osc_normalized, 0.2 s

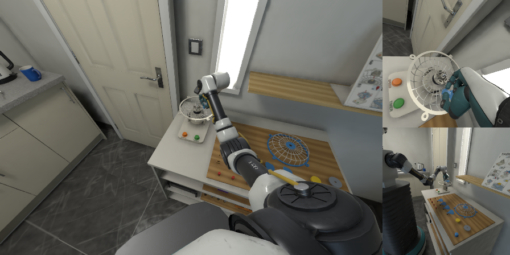R 592 -382 195, -10 -3 -99, 99 -1 -10, 1, tips 17 35 106, 19 58 107, 6 45 63, -10 43 56, -22 42 51. Base. Head -26 47. Camera 72 -39 705, 60 -30 -74, -44 -90 1

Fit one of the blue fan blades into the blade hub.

[0.192, -0.029, 0.001, -0.008, 0.009, -0.139, 0.99, 0.000, 0.000, 0.000, 0.000, 0.000, 0.000, 0.000, 0.000, 0.000, 0.000, 0.000, 0.000, 0.000, 0.000, 0.000, 0.000, 0.000, 0.000, 0.000, 0.000]
